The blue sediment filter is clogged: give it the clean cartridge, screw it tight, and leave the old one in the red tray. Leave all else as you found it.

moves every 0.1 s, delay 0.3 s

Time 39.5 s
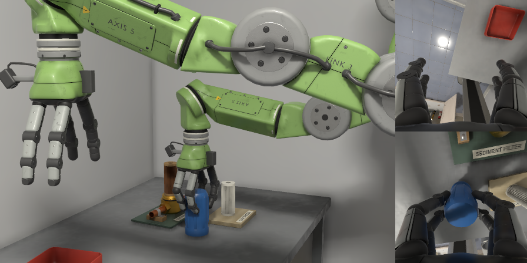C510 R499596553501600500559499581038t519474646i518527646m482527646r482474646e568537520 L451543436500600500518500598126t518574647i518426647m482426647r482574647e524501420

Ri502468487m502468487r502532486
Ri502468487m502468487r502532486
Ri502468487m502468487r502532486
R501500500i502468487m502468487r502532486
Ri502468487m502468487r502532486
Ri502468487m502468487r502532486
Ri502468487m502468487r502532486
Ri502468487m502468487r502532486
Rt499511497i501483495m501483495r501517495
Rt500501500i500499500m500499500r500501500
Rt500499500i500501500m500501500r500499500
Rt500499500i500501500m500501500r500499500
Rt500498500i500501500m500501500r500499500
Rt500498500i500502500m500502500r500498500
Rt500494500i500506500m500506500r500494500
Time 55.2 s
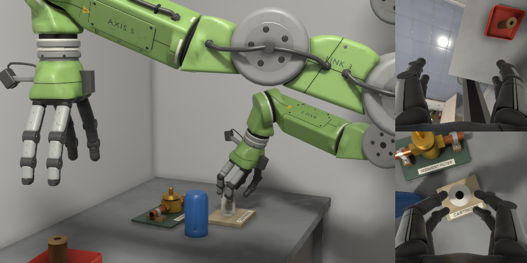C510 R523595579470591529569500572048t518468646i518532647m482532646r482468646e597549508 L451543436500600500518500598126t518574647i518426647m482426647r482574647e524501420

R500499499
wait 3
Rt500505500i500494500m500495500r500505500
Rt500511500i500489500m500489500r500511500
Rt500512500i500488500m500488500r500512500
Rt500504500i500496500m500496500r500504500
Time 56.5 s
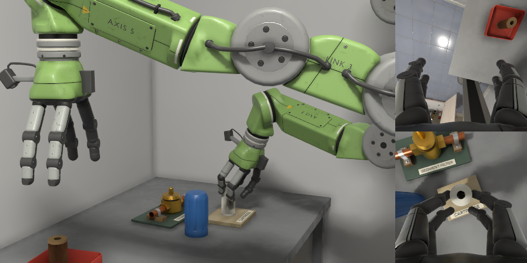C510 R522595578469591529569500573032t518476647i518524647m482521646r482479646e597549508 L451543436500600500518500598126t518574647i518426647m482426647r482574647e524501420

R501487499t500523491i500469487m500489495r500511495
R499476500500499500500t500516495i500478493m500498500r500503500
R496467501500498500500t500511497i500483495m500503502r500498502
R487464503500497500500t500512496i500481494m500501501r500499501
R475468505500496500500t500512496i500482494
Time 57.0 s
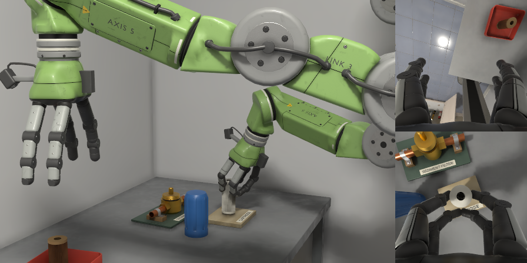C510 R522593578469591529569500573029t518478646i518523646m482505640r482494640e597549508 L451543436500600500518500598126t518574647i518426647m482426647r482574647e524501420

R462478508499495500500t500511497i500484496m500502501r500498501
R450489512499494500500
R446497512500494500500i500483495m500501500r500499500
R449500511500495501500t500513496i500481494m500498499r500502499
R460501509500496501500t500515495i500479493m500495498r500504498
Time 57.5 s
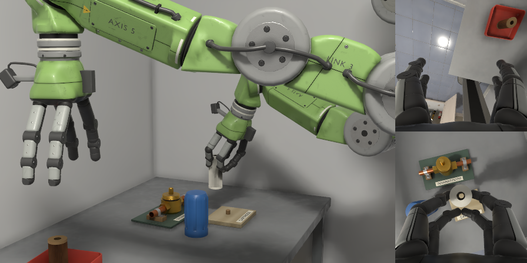C510 R508576581467591526563500578030t518477647i518523647m482508642r482492642e583543519 L451543436500600500518500598126t518574647i518426647m482426647r482574647e524501420

R473501505t500516494i500477491m500494497r500506497
R486501502t500517493i500475490m500494497r500506497
R496500500t500518493i500474490m500493497r500507497
Rt500515495i500478492m500497499r500503499
R501500499t500510497i500485496m500504502r500496502
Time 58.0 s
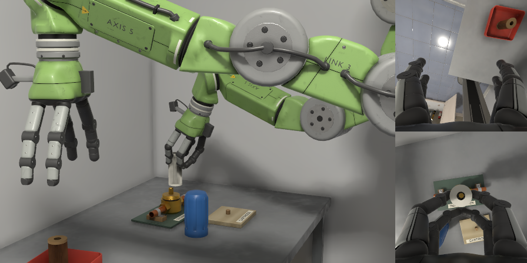C510 R486577587466591524558500582029t518478647i518523647m482506641r482493641e568538528 L451543436500600500518500598126t518574647i518426647m482426647r482574647e524501420

Rt500508498i500488497m500506503r500494503
R500500499
R500502500
R500505500
R501507499
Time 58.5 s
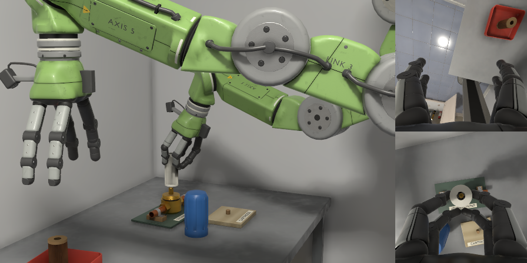C510 R485578587466591524558500582030t518478647i518523647m482509643r482491643e568538528 L451543436500600500518500598126t518574647i518426647m482426647r482574647e524501420

R501509499
R501510499
R501508499
R501506499
R501504499
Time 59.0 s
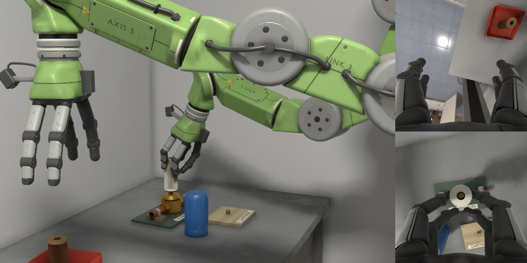C510 R485581587466591524558500582030t518477647i518523647m482512644r482488644e568539528 L451543436500600500518500598126t518574647i518426647m482426647r482574647e524501420

hold
Rt500510497i500485496m500498499r500502499
Rt500512496i500483495m500496498r500504498
Rt500513495i500481493m500494497r500506497
Rt500507498i500490497m500498499r500502499
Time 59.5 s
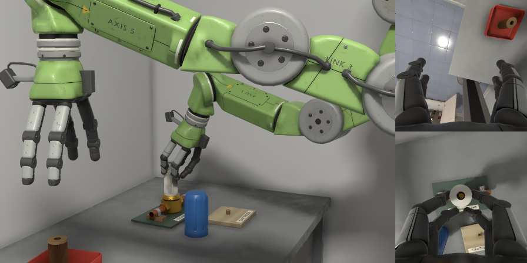C510 R485584587465591524558500582030t518477647i518523647m482512644r482488644e569540528 L451543436500600500518500598126t518574647i518426647m482426647r482574647e524501420

Rt500499500i500500501m500503501r500497501
Ri500501500m500505502r500495502
Rt500498500i500502500m500506502r500494502
Rt500498500i500502499m500505501r500495501
Rt500497500i500503500m500504501r500496501
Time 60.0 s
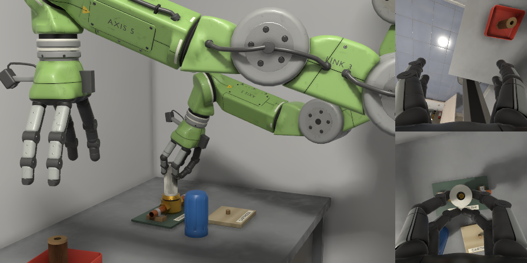C510 R485584587465591524558500582031t519477647i518524647m482508642r482491642e569541528 L451543436500600500518500598126t518574647i518426647m482426647r482574647e524501420

Rt500492500i500507500m500514502r500487502
Rt500488500i500512500m500520502r500481502
Ri500510500m500519502r500481502
Rt500495500i500506500m500513501r500487501
hold
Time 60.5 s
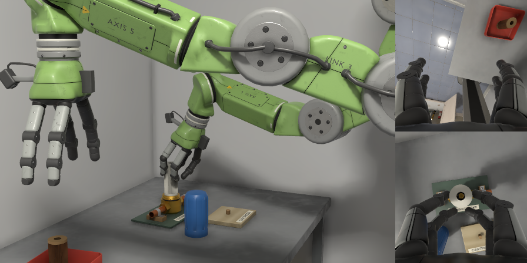C510 R485585587466591524558500582043t519470647i518529647m482520645r482480645e569541528 L451543436500600500518500598126t518574647i518426647m482426647r482574647e524501420

hold
R502495498
R505488496m500501500r500499500
R509480494
R511472492
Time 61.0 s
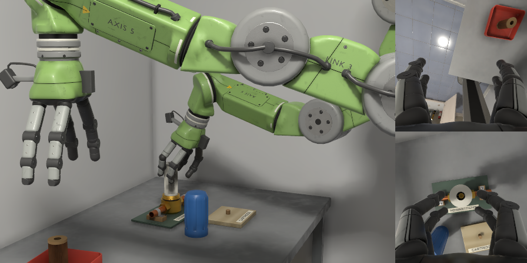C510 R485584587466591524558500582058t519463647i518537647m482536647r482464646e569540527 L451543436500600500518500598126t518574647i518426647m482426647r482574647e524501420

R512474487498500498500
R512482478496502495500
R512493467492504490500
R512502456487506484500
R512506452485507482500
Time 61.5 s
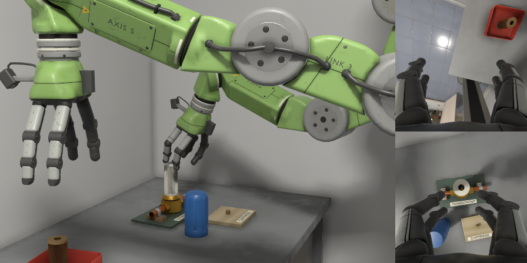C510 R489574583466591523558501582058t519463647i518537647m482537647r482463646e571539526 L451543436500600500518500598126t518574647i518426647m482426647r482574647e524501420

R511507455487507484500
R509506463491505487500
R508504474494503492500
R505502485496502496500
R503500494
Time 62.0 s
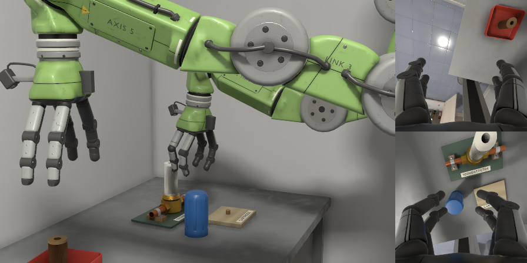C510 R496575559494600505567501574058t519463647i518537647m482537647r482463646e567532522 L451543436500600500518500598126t518574647i518426647m482426647r482574647e524501420

hold
R501500499
hold
R501503499
R501509500
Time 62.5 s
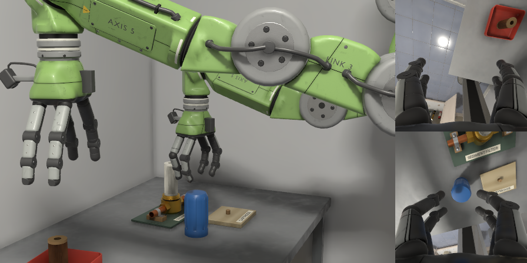C510 R498576554499600500569500573058t519463647i518537647m482537647r482463646e567531521 L451543436500600500518500598126t518574647i518426647m482426647r482574647e524501420

R502519500
R502529499
R501532499
R501529499500500500500
R502523499
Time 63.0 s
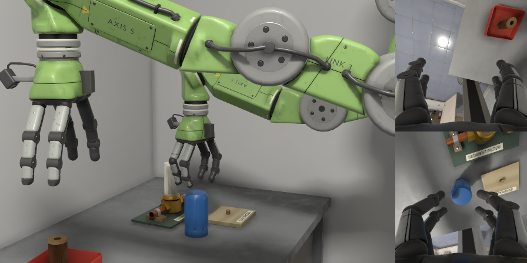C510 R498581553500600500569500573058t519463647i518537647m482537647r482463646e567534521 L451543436500600500518500598126t518574647i518426647m482426647r482574647e524501420

R502516499
R501509499
R501504500
hold
hold
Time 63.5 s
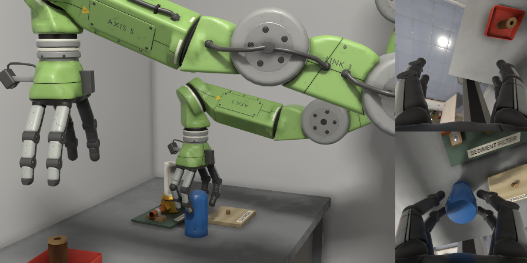C510 R498595553500600500569500573058t519463647i518537647m482537647r482463646e568540520 L451543436500600500518500598126t518574647i518426647m482426647r482574647e524501420

Rt500503500i500497500m500497500r500503500
Rt500509500i500491500m500492500r500508500
Rt500512500i500488500m500488500r500512500
Rt500513499i500487499m500488500r500512500
Rt500506499i500489499m500489500r500511500
Rt500506498i500492498m500492498r500507498
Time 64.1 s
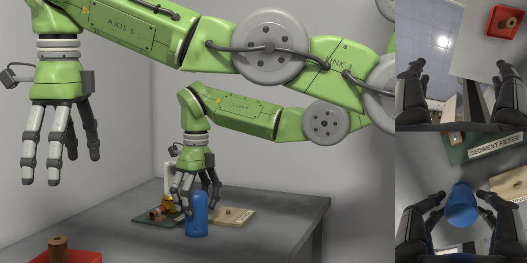C510 R498597553500600500569500573053t519466647i518535647m482534647r482466646e568540520 L451543436500600500518500598126t518574647i518426647m482426647r482574647e524501420

Rt500515495i500479493m500479493r500520493
R501499499t500524491i500467486m500467486r500532486
R501497499t500525490i500465485m500465485r500534485
R501489499m500466485
R501479500500498500500r500533486
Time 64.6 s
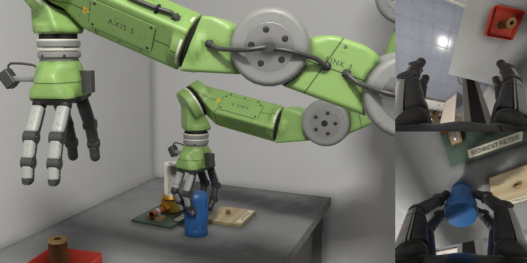C510 R498597553500600500569500573038t519474647i518527647m482528647r482473647e568540520 L451543436500600500518500598126t518574647i518426647m482426647r482574647e524501420

R501464500500494499500
R501450499500490499500
R501442499500486500500
R501439500500483500500
R499444504500482499500
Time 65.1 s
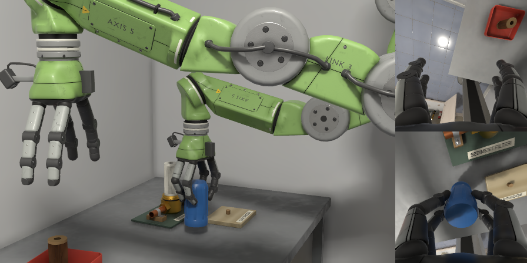C510 R498588553500600500566500575036t520475646i518527647m482527646r482474646e568537521 L451543436500600500518500598126t518574647i518426647m482426647r482574647e524501420

R496454511500483499500
R490467523500485499500
R484479536500487499500
R479490546500490500500
R476498553500493501500
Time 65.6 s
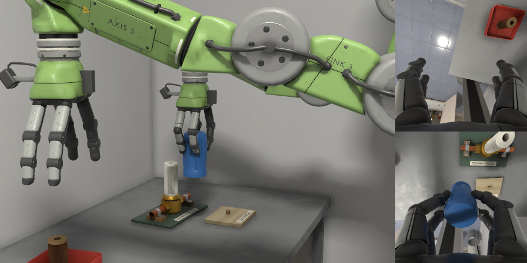C510 R497559556500600500540500592036t520475646i518527647m482527646r482474646e564518523 L451543436500600500518500598126t518574647i518426647m482426647r482574647e524501420

R478504550501494501500
R482506542501494501500
R488508529501495502500
R493508517501496502500
R498504507
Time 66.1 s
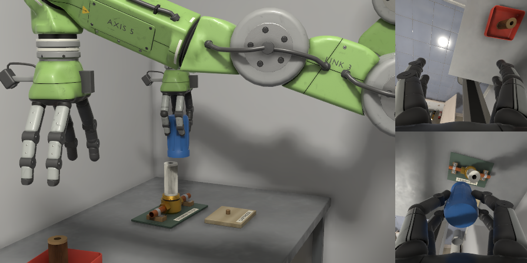C510 R486554580502600499523500597036t520475646i518527647m482527646r482474646e549507539 L451543436500600500518500598126t518574647i518426647m482426647r482574647e524501420

hold
hold
R501500498501500501500
hold
hold
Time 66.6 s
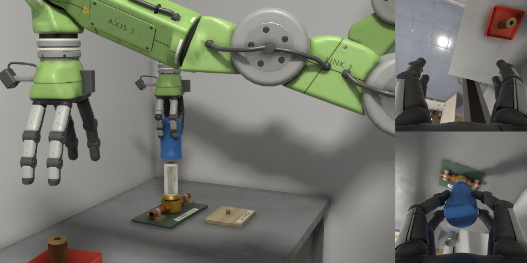C510 R482558589501600500517500598036t520475646i518527647m482527646r482474646e544505545 L451543436500600500518500598126t518574647i518426647m482426647r482574647e524501420

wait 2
R501498498
hold
R502498498t498523491i501466485m501466485r501533486
Ri501466485m501466485r501533486
Ri501466485m501467485r501533486
Rt499523491i501466485m501466485r501533486
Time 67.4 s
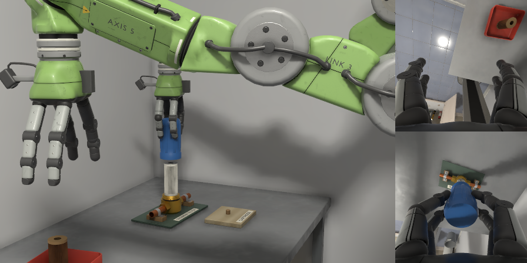C510 R482558589500600500517500598036t519475646i518527647m482527646r482474646e545506545 L451543436500600500518500598126t518574647i518426647m482426647r482574647e524501420

R501503498i501466485m501466485r501533486
R501513499500499500500i501466485m501466485r501533486
R501526499500496500500i501467485m501466485r501533486
R501536499500493500500i501467485m501466485r501533486
R501541498500492500500i501467485m501466485r501533486
R502539499500492501500i501467486m501466485r501533486
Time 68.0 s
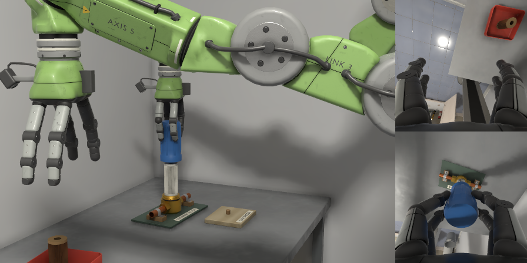C510 R482561589500600500517500599036t519474646i518526646m482527646r482474646e545508544 L451543436500600500518500598126t518574647i518426647m482426647r482574647e524501420

R502531499500493501500i501467486m501466485r501533486
R502520498i501467486m501466485r501533486
R501510498501511501500i501467486m501466485r501533486
R501503499501535500500i501467486m501466485r501533486e499502500
R502501499500552500500i501467486m501467485r501533486
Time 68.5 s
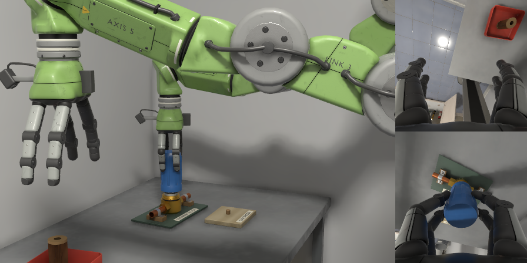C510 R482582589501600499503501600036t519474646i518526646m482527646r482474646e545517544 L451543436500600500518500598126t518574647i518426647m482426647r482574647e524501420

R502502499500558500500i502467486m501467485r502533486
R502502499500559500500i502467486m502467485r502533486
R502501499500559500500i502467486m502467486r502533486
R502501499500559500500i502467486m502467486r502533486
R502502498500558500500i502467486m502467486r502533486
